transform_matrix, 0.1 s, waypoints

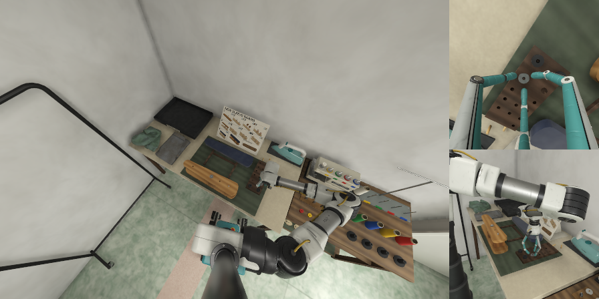R 441 -187 856, 0 0 -100, 19 98 0, 38, tips 0 -26 199, 22 12 199, -22 13 199. Base. Camera 41 6 1992, 48 12 -87, 23 -97 0
matrix: -0.982 0.191 -0.002 0.441 0.191 0.982 0.000 -0.187 0.002 -0.001 -1.000 0.856; gripper: 0.038; thumb: 0.000 -0.026 0.199; index: 0.022 0.012 0.199; middle: -0.022 0.013 0.199
base: 0.000 0.000 0.000

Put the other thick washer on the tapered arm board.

matrix: -0.982 0.191 -0.002 0.441 0.191 0.982 0.000 -0.187 0.002 0.000 -1.000 0.842; gripper: 0.032; thumb: 0.000 -0.023 0.199; index: 0.017 0.010 0.198; middle: -0.018 0.010 0.198
